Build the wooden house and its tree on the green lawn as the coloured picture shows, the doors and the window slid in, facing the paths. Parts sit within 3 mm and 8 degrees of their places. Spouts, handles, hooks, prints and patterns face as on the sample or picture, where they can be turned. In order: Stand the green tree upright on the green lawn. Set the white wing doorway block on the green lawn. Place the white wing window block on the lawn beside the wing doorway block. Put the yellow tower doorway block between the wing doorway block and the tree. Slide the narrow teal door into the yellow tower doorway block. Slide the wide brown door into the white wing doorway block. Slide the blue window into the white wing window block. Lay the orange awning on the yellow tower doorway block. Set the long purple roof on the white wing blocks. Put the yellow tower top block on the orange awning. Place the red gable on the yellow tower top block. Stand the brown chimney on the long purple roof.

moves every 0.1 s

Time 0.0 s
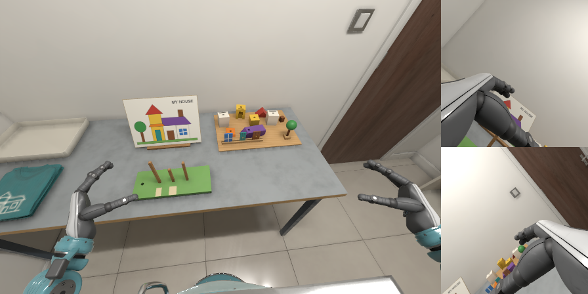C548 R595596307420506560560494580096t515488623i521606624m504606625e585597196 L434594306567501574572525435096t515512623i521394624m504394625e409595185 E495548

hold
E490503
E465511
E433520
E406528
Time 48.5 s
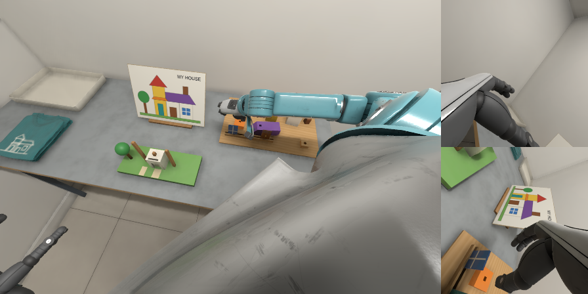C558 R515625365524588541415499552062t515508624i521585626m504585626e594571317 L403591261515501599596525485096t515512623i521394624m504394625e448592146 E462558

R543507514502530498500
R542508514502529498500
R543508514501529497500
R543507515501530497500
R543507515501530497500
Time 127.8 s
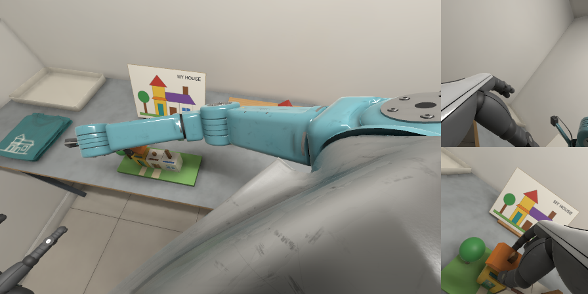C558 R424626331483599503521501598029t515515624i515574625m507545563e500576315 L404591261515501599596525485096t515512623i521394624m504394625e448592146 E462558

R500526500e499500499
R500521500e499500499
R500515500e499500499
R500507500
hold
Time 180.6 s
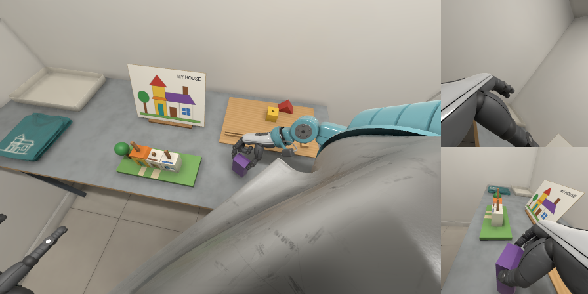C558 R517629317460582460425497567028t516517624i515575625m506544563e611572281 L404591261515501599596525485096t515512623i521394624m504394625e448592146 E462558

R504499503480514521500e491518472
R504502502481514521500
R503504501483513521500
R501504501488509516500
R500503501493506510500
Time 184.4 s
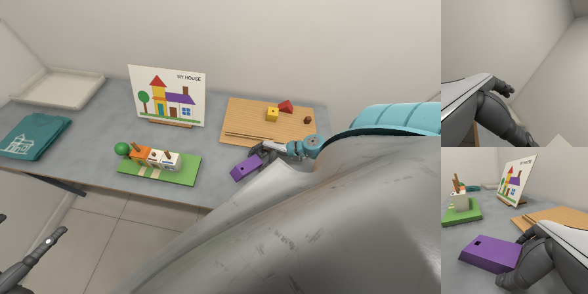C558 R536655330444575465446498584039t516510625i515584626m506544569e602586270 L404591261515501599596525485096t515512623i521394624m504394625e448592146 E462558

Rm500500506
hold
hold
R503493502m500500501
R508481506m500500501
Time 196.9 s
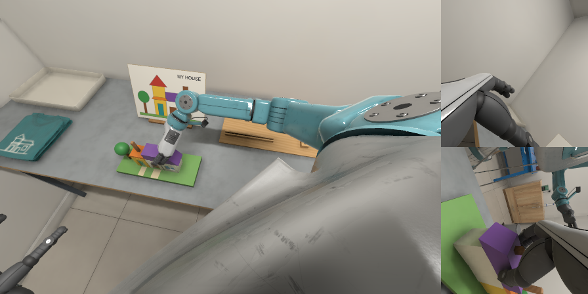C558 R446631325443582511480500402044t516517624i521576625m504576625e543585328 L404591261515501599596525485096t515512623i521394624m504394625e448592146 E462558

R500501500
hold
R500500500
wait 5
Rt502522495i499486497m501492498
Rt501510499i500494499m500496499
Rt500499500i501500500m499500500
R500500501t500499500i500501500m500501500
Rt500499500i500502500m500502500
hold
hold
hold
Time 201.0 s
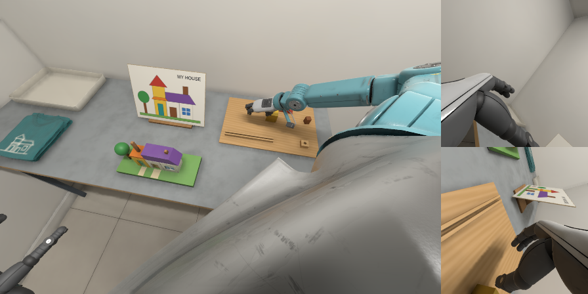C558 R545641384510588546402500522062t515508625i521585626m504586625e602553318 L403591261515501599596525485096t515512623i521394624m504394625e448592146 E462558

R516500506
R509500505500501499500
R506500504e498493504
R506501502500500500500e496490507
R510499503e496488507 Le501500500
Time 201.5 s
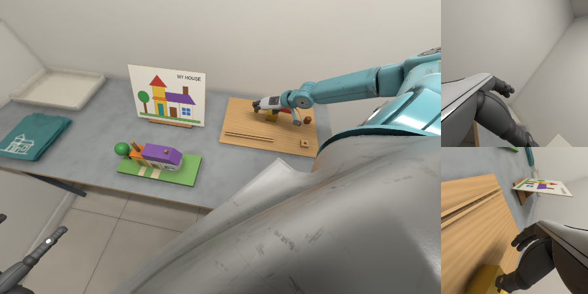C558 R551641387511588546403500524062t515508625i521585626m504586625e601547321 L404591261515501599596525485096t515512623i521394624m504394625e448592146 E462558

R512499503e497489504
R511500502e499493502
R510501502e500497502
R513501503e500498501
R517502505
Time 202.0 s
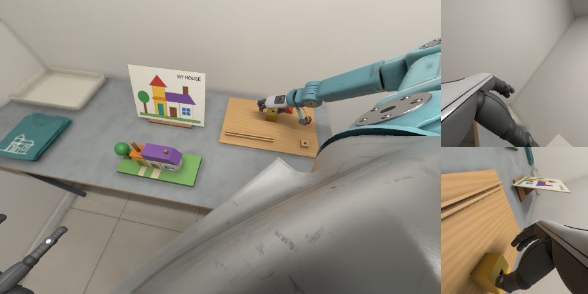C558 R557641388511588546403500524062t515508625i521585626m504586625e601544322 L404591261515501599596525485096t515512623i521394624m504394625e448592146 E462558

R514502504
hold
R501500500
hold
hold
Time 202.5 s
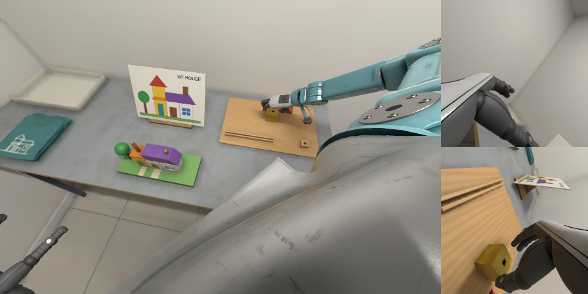C558 R561642389511588546403500524062t515508625i521585626m504586625e601544322 L403591261515501599596525485096t515512623i521394624m504394625e448592146 E462558

R500510502
R500519503
R500521504
R501517504
R500510502
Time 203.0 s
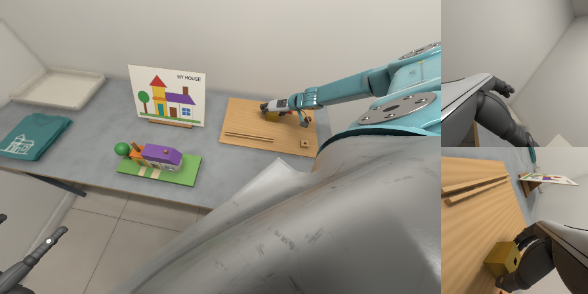C558 R561649391511588546403500524062t515508625i521585626m504586625e598551324 L403591261515501599596525485096t515512623i521394624m504394625e448592146 E462558

hold
hold
R500500500
Rt500502500i500498500m500497500
Rt500505500i500496500m500495500
Ri500496500m500495500
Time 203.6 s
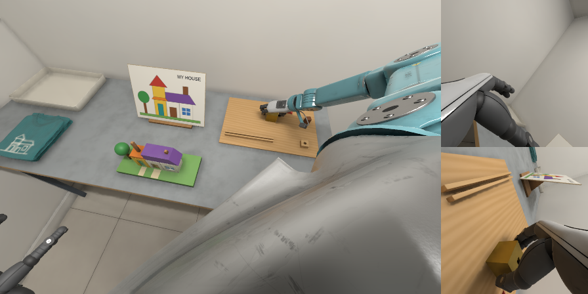C558 R561650391511588546403500524058t515510625i521583626m504583625e597551324 L403591261515501599596525485096t515512623i521394624m504394625e448592146 E462558

Rt500504500i500495500m500495500
Rt500504500i500495500m500495500
Rt500504500i500495500m500495500
Rt500504500i500495500m500495500
Rt500499500i500498500m500499500
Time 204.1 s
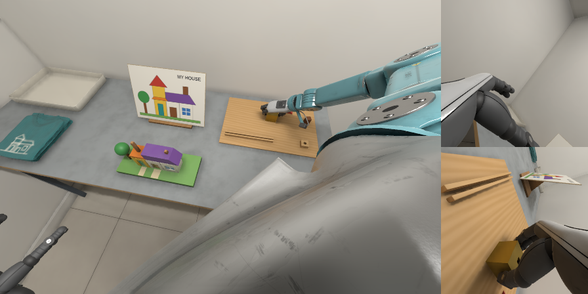C558 R561650391511588546403500524048t515514625i521576626m504576626e597551324 L403591261515501599596525485096t515512623i521394624m504394625e448592146 E462558

Rt500508499i500495499m500498499
Rt501518497i500490498m500495498
Rt502526495i500486497m501492498
Rt502524495
Rt501525495i500484497m500491498
hold
Ri499484497
R499498501
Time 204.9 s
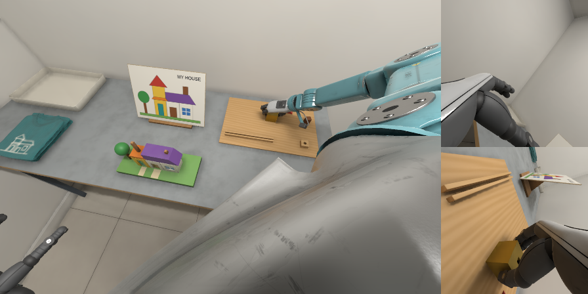C558 R561650391511588546403500524044t515516624i521575625m504576625e597551324 L403591261515501599596525485096t515512623i521394624m504394625e448592146 E462558

R493491506500499500500
R485484513500497500500
R475484521500494500500
R467487527500490500500
R460487524500485499500
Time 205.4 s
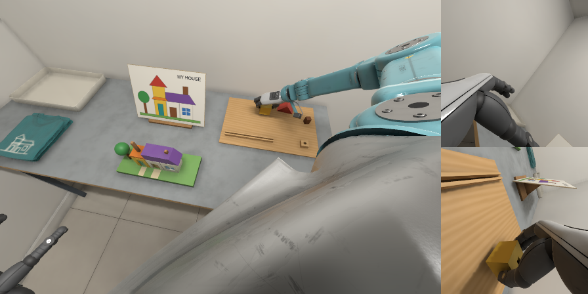C558 R553645398508588547402500518044t515516624i521575625m504576625e591550330 L403591261515501599596525485096t515512623i521394624m504394625e448592146 E462558

R455483514500481499500
R454480498500479500500
R456479482500479500500
R459480469500479500500
R463481463500479500500
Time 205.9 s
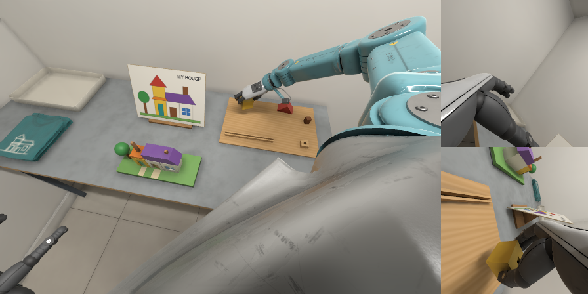C558 R527634396490588546402501478044t515516624i521575625m504576625e584546335 L403591261515501599596525485096t515512623i521394624m504394625e448592146 E462558

R466482460500478500500
R468482459499478501500
R469482458499479501500
R468481458499479500500
R468481458500478500500
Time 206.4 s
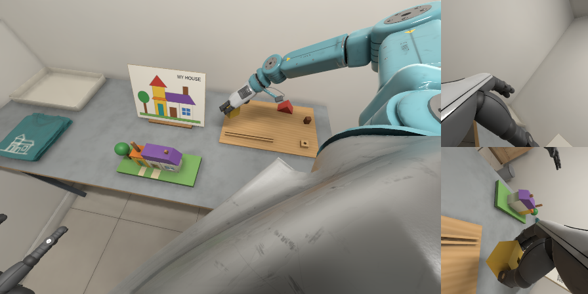C558 R509625373473588538418500442044t515516624i521575625m504576625e585540335 L403591261515501599596525485096t515512623i521394624m504394625e448592146 E462558

R468482459500478500500
R468483459499479500500
R467482460499479500500
R465481461500478500500
R462481464500478500500
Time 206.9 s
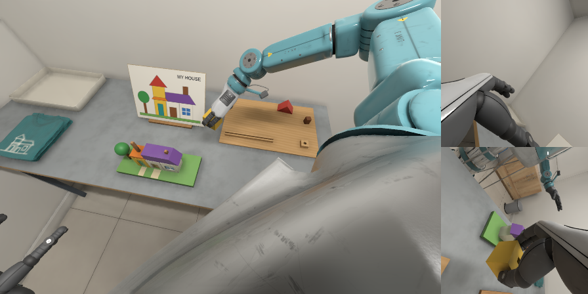C558 R493616354461588526444500417044t515516624i521575625m504576625e577537340 L403591261515501599596525485096t515512623i521394624m504394625e448592146 E462558

R459481468499479500500
R456481472499480500500
R454481476500483501500e452492512
R451482479500488501500
R449482483500494500500
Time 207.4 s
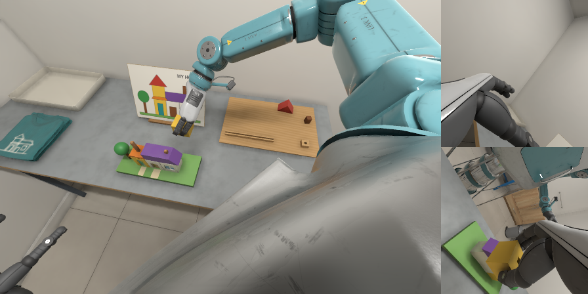C558 R469605337454588511476500403044t515516624i521575625m504576625e555532346 L404591261515501599596525485096t515512623i521394624m504394625e449592146 E462558

R448482487t503525495
R447483491
R446484493500500501500
R445489494
R445494494
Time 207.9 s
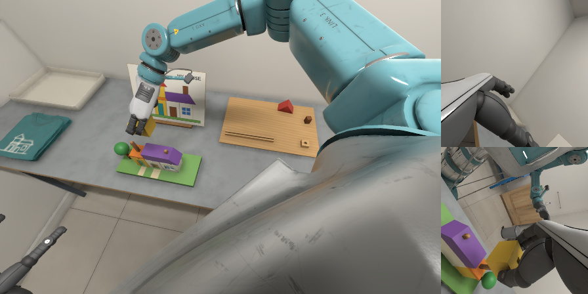C558 R438596331454588509480500402044t516516624i521575625m504576625e528530344 L404591261515501599596525485096t515512623i521394624m504394625e449592146 E462558

R456508495
R472525496
R488532499
R497528500
R500518501
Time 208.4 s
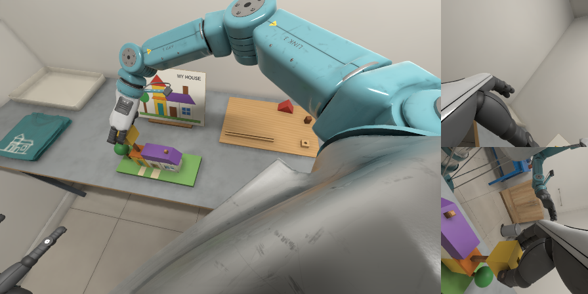C558 R424607330454588509480500402044t516516624i521575625m504575625e514539339 L404590261515501599596525485096t515512623i521394624m504394625e449592146 E462558

Rt500525494
R500501500
hold
hold
R500501500
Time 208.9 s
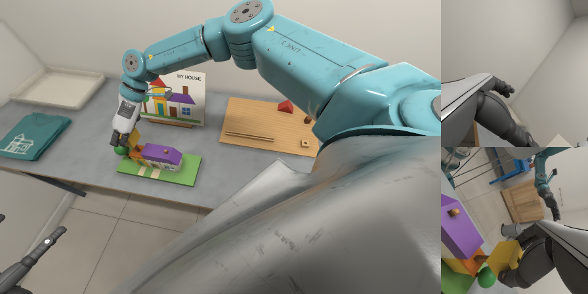C558 R424609330454588510480500402044t515516624i521575625m504576625e514540339 L404590261515501599596525485096t515512623i521394624m504394625e449592146 E462558

R500504500500499499500
R500506500
R500506500
R501505500
R501505500
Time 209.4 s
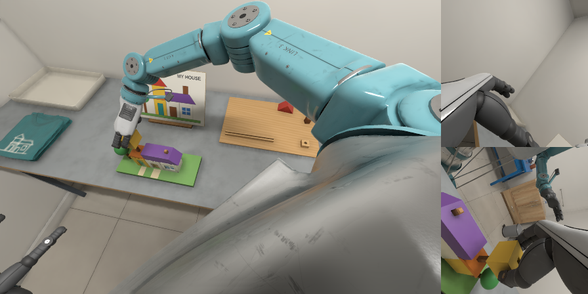C558 R424611329454589509481500402044t515516624i521575625m504576625e513542338 L404590261515501599596525485096t515512623i521394624m504394625e449592146 E462558

hold
R500501500
hold
R500500500
R500501500
R500509500
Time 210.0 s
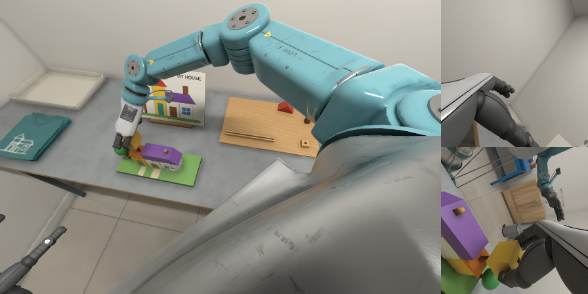C558 R424612330454589509480500402044t515516624i521575625m504576625e513543338 L404590261515501599596525485096t515512623i521394624m504394625e449592146 E462558

R500518500
R500525500
R500526500
R500522500
R500516500
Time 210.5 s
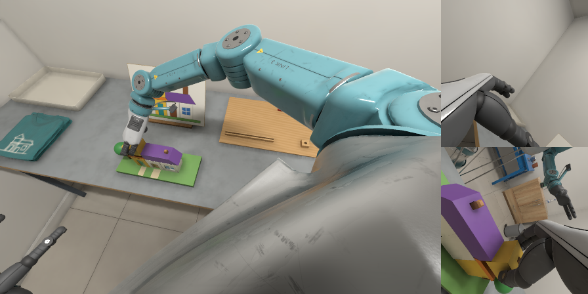C558 R424624330454589509481500402044t515516624i521575625m504576625e511551336 L404591261515501599596525485096t515512623i521394624m504394625e449592146 E462558

R500509500
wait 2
Rt501514498i500491498m501495499
Rt500501500i500499500m500499500
Rt500499500i500501500m500501500
Rt500499500i500502500m500502500
hold
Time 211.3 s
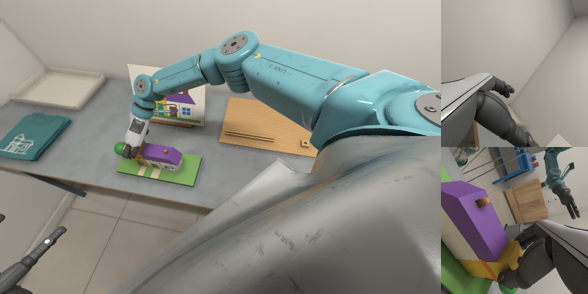C558 R424626330454589509480500402049t515514624i521578625m504578625e510552335 L404591261515501599596525485096t515512623i521394624m504394625e449592146 E462558

Rm500501500
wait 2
R500485500
R500469500
R500455500e507467508
R500449500e507464507
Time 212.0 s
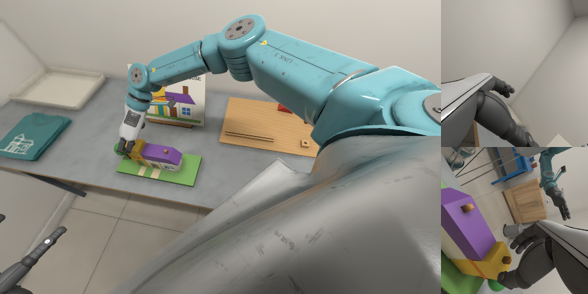C558 R424615330454589509480500402049t515514624i521578625m504578625e512545338 L404591261515500599596525485096t515512623i521394624m504394625e449592146 E462558

R500449500t500501500e507466506
R501456500
R500464500t500501500
R500473500t500501500
R500486500
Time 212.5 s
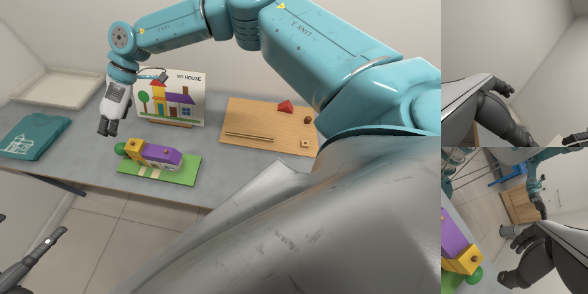C558 R425595330454589509480500402048t515515624i521578625m504578625e515531340 L404591261515501599596525485096t515512623i521394624m504394625e449592146 E462558

hold
R499500500
hold
hold
R499499499499500501500
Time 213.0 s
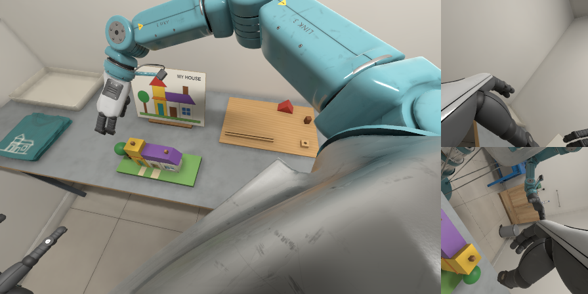C558 R424592330454589509480500402048t515515624i521578625m504578625e515530340 L404591261515501599596525485096t515512623i521394624m504394625e449592146 E462558

R497498496498499503500
R493495493497499505500e500502500
R488492489495499508500e499501499
R484488485494499511500e499505500
R481485483493500514500e500508501
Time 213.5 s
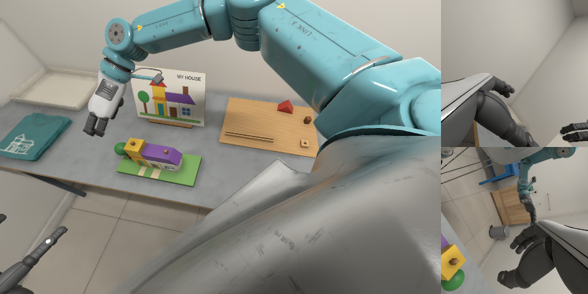C558 R419589325444583502483491402048t515515624i521578625m504578625e515532340 L404591261515501599596525485096t515512623i521394624m504394625e449592146 E462558

R478481483491501517500e499507500
R476476484490502519500e500509500
R475473486490504520500e499511500
R474472490490506520500e499513500
R474470494490509520500e500512499
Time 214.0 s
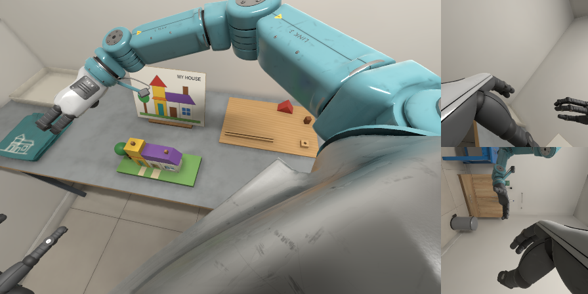C558 R405575317420559494484469406048t515515624i521578625m504578625e514536340 L404591261515501599596525485096t515512623i521394624m504394625e448592146 E462558

R476471499490512519500e500514500
R478473505490515517500e501514500
R481478511490517513500e501516499
R483483515491518509500e501516498
R487492517492518505500e501517498
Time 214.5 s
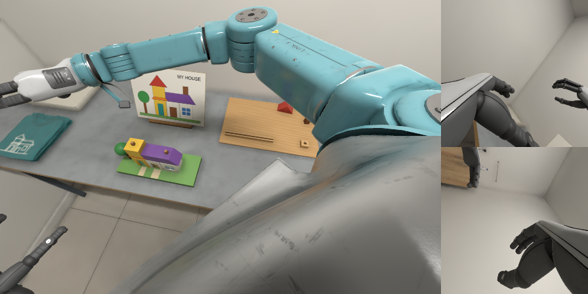C558 R393561321407536510470448420048t515515624i521578625m504578625e514544339 L404591261515501599596525485096t515512623i521394624m504394625e448592146 E462558

R491501517493517501500e501519498
R494508516494516496500e502520497
R497517513495514490500
R501524508498510485500e500519496
R505527504501505482500e499520495
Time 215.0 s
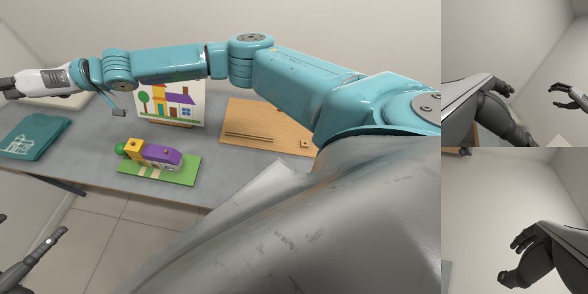C558 R391568329418549531444446437048t515515624i521578625m504578625e515553338 L404591261515501599596525485096t515512623i521394624m504394625e448592146 E462558

R509527500504498479500e498519493
R512524500507494480500e496516492
R515521501509491481500e496515492
R517518503509489482500e495513493
R519516504508488483500e495511493
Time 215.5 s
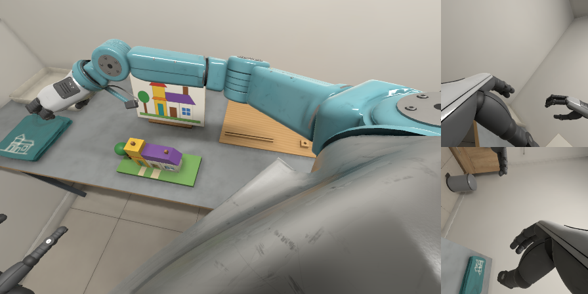C558 R398580330435569531437473427048t515515624i521578625m504578625e513562334 L404591261515501599596525485096t515512623i521394624m504394625e448592146 E462558

R522515504507488485500e496510493
R523514503506487486500e496509493
R524513503504486488500e496508494
R524512501503486489500e496508494
R523510500502486490500e497507494
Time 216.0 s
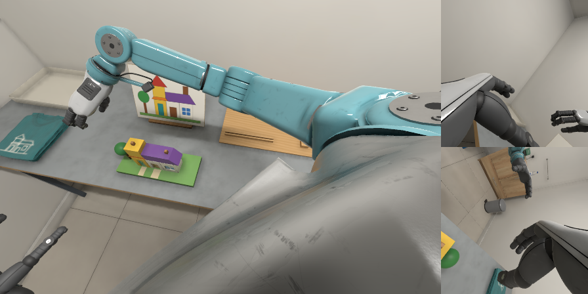C558 R411588331448582523456497410048t515515624i521578625m504578625e511567330 L404591261515501599596525485096t515512623i521394624m504394625e448592146 E462558

R522509500501487492500e497506495
R520507499499488493500e498505496
R517506499499489495500e498504496
R514505499499491496500e498504497
R511503499499493497500e499503497
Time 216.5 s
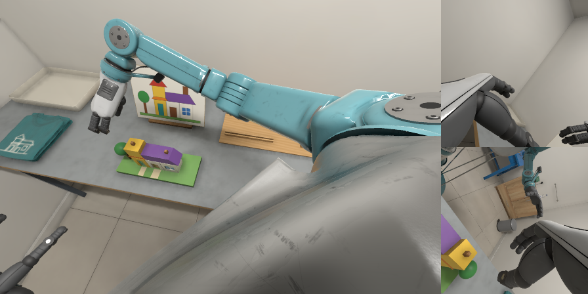C558 R421592330452587513474500403048t515515624i521578625m504578625e510570328 L404591261515501599596525485096t515512623i521394624m504394625e448592146 E462558

R508502499499495498500e499502498
R505501499500497499500e500501499
hold
hold
hold
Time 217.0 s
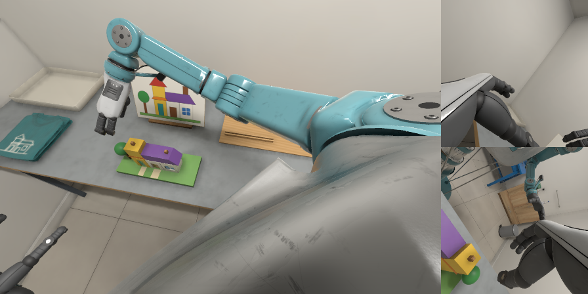C558 R424593329454588509481500402048t515515624i521578625m504578625e510571328 L404591261515501599596525485096t515512623i521394624m504394625e448592146 E462558

R511499506500502499500t500495500i500505500m500505500
R524498512500504498500t500493500i500507500m500507500
R537503518499510497500
R544509522498517495500
R545512523497523494500
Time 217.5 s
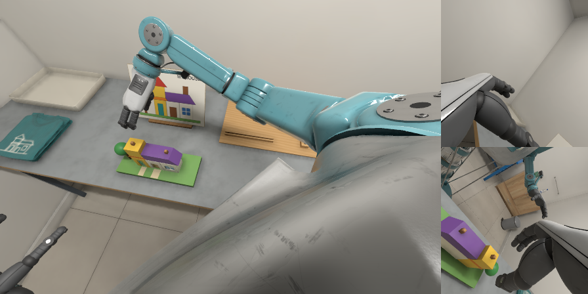C558 R441595338461591516462500407061t515509624i521585625m504585625e523575331 L404591261515501599596525485096t515512623i521394624m504394625e448592146 E462558

R543511522496527493500i500501500
R542512522495529492500
R541513522494529493500
R541514523494529494500
R541515523493529494500
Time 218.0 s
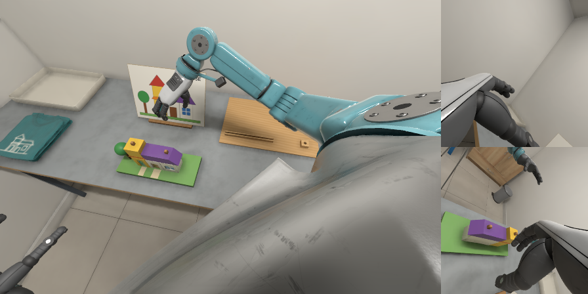C558 R464602350483596521420500440062t515508624i521585625m504585625e546582331 L404591261515501599596525485096t515512623i521394624m504394625e448592146 E462558

R541516523493528495500
R540517523492528496500
R540518523492529496500
R540519524492529497500e531504487
R540520524492529498500e529505485
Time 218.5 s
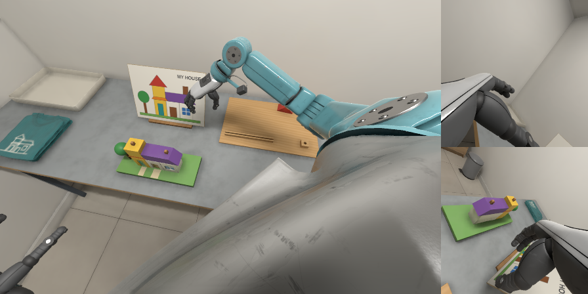C558 R486612362499599511401500489062t515508624i521585625m504585625e565584326 L404591261515501599596525485096t515512623i521394624m504394625e448592146 E462558

R540520524491529500500
R540521524491529501500
R540522524492529501500
R540522523492528502500
R541521523492528503500
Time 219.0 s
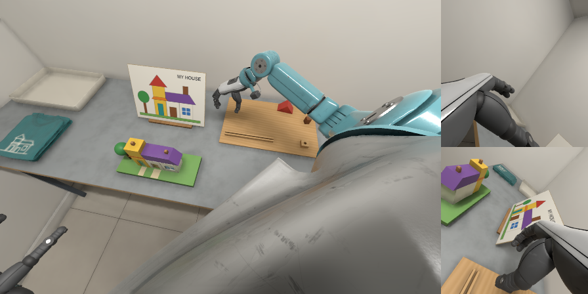C558 R508623374497600495409500541062t515508624i521585625m504585625e579585318 L404591261515501599596525485096t515512623i521394624m504394625e448592146 E462558

R542520523492529504500
R543519523493529504500
R544518522494529505500
R544516521495529506500
R545514520495529506500e506508483
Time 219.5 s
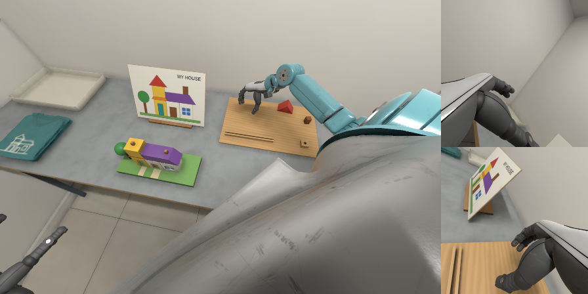C558 R529631384484598488439500579062t515508624i521585625m504585625e586587309 L404591261515501599596525485096t515512623i521394624m504394625e448592146 E462558

R547513519496529507500
R547512518497529508500
R548509517497528507500
R548507516498528508500
R548506516499529508500
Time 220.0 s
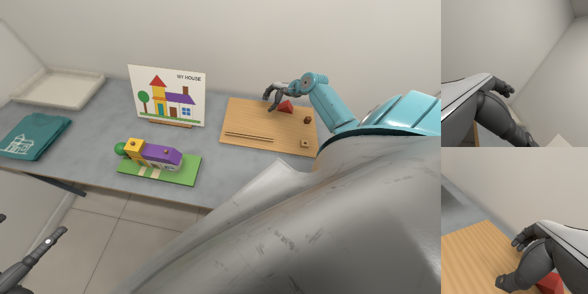C558 R553637394464593495487500599062t515508624i521585625m504585625e588590302 L404591261515501599596525485096t515512623i521394624m504394625e448592146 E462558

R550506516500528508500
R550506516501526507500
R547506515501520505500
R542506514501514503500
R534505512501508502500
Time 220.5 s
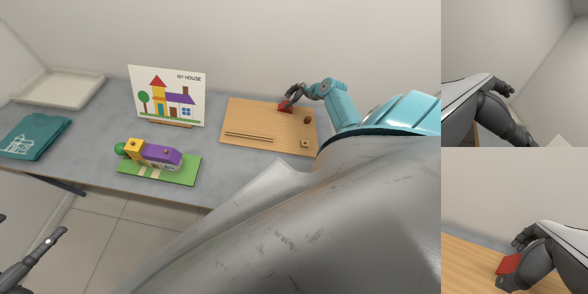C558 R580640403454588513530501596062t515508624i521585625m504585625e588590302 L404591261515501599596525485096t515512623i521394624m504394625e448592146 E462558

R525505509
R513503505
hold
hold
hold
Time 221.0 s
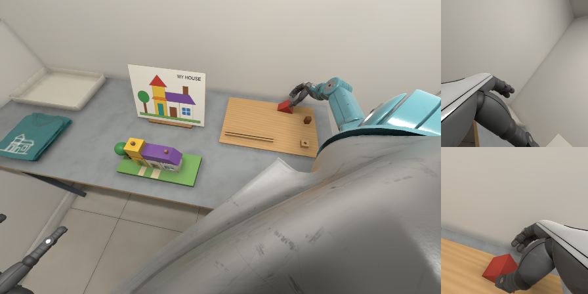C558 R585641405454588514531500595062t515508624i521585625m504585625e588588305 L404591261515501599596525485096t515512623i521394624m504394625e449592146 E462558

R498508501500500499500
R497516502
R496521502500501499500
R496521502
R496518501
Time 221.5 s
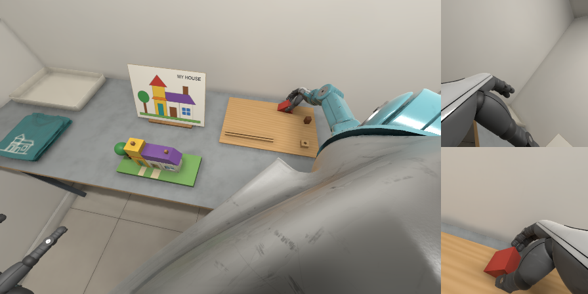C558 R584650406456588515531500595062t515508624i521585625m504585625e584590307 L404591261515501599596525485096t515512623i521394624m504394625e449592146 E462558

R497514501
R498508501
hold
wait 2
Rt500505500i500495500m500495500
hold
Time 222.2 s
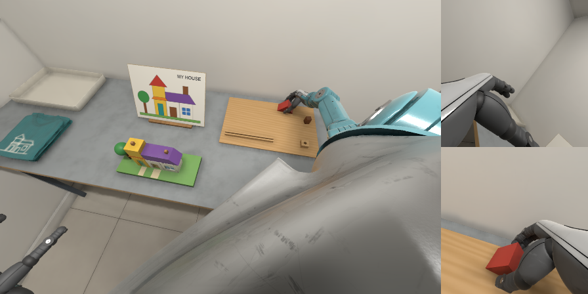C558 R583653406456588515531500595060t515509624i521584625m504584625e582590309 L404591261515501599596525485096t515512623i521394624m504394625e449592146 E462558

Rt500505500i500495500m500495500
Rt500504500i500495500m500495500
Rt500504500i500495500m500495500
Rt500504500i500495500m500495500
Rt500499500i500495500m500499500
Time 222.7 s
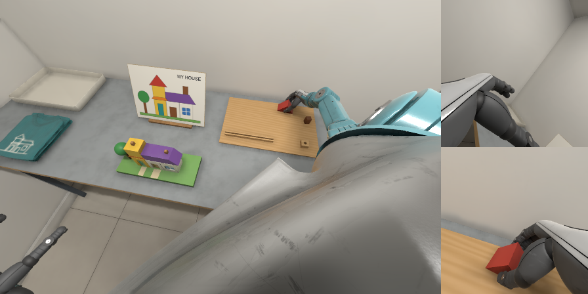C558 R583653406456588515532500595047t515514624i521576625m504576626e582590309 L404591261515501599596525485096t515512623i521394624m504394625e449592146 E462558

Rt500508499m500498499
Rt501518497i500491498m500495498
Rt502526495i500487497m500492498
Rt502524495i500486497
Rt502525495i499484497m501490498
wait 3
